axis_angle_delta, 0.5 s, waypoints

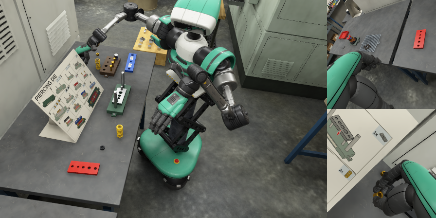R 499 -418 993, 4 -3 -100, 82 -58 5, 6, tips 15 33 124, 24 51 125, 6 57 125, -10 43 56, -22 42 51. L 500 339 1189, 0 0 -100, -100 0 0, 96, tips 15 12 123, 21 -106 124, 4 -106 125, -13 -107 122, -28 -104 102. Base. Camera 930 758 1849, -50 -50 -70, -78 62 11

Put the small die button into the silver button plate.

right position: -4.8 6.3 -0.4; rotation: -0.04 0.09 -0.99 4.8; gripper: 0.0; thumb: 0.0 1.3 -0.4; index: -0.1 -0.4 -0.1; middle: 0.0 -0.7 -0.3; ring: 0.0 0.0 0.0; little: 0.1 -0.1 0.1
left position: 0.0 0.0 0.0
base: 0.0 0.0 0.0
